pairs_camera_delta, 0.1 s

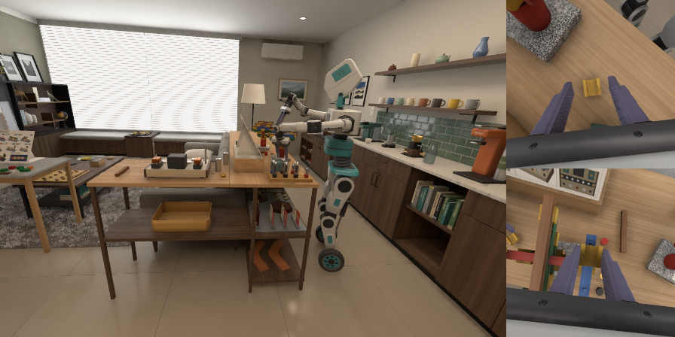R 211 -372 1926, -44 88 19, -22 -31 92, 33. L 227 -92 1729, 18 78 61, 83 21 -52, 58. Base. Camera 517, 5 -95 -31

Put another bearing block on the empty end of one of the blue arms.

R: position x=-19 y=+6 z=-2 rotation rx=+0.0 ry=+0.0 rz=+0.0 grip=-12 | L: position x=-2 y=+21 z=+7 rotation rx=+0.0 ry=+0.0 rz=-0.1 | base forward=+0 left=+0 turn_left=+0.0
